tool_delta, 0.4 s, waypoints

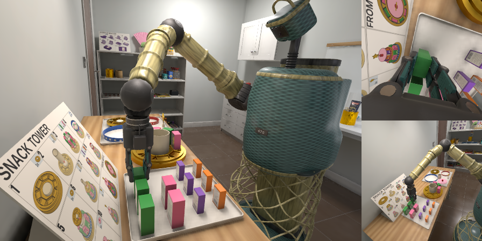R -111 319 515, 0 100 0, 95 0 32, 31. Camera 400, 1 29 96, 100 -5 0

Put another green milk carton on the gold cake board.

R513503460500500489498
